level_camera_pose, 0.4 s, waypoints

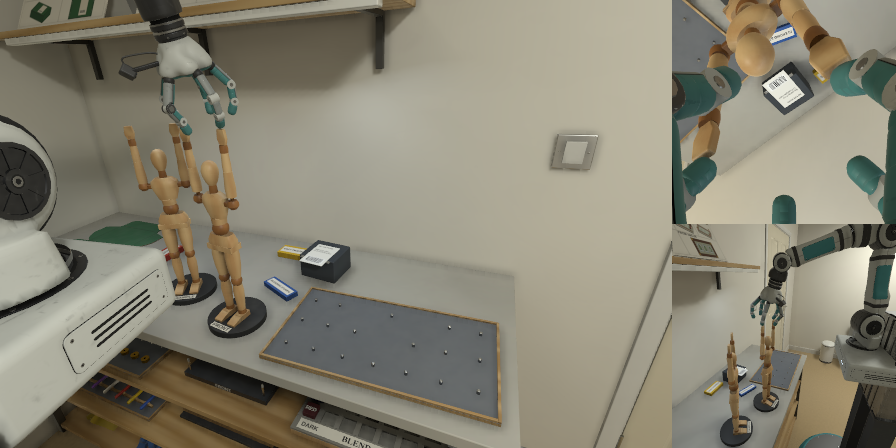R -275 90 772, 14 96 24, 47 -28 84, 92, tips 0 -54 147, 54 -17 146, 31 43 147, -32 44 147, -54 -18 146. Camera 600, -2 41 91, 100 4 0
R431522443514596524547472584092t500500500i500500500m500500500r500500500l500500500

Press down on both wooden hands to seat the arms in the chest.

R431524443514596524547472584092i498499501l502499501
